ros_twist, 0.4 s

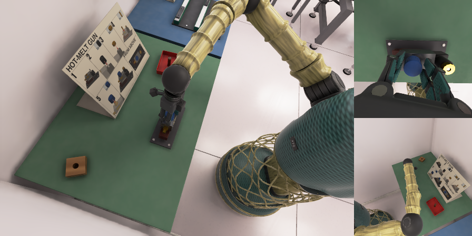R 751 -93 117, 0 0 -100, -56 -83 0, 50. Camera 808 286 825, -11 -46 -88, -99 1 12

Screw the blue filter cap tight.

twist: {linear: {x: 0.000, y: 0.002, z: -0.001}, angular: {x: 0.00, y: 0.00, z: -0.25}}
gripper: {position: 0.029}
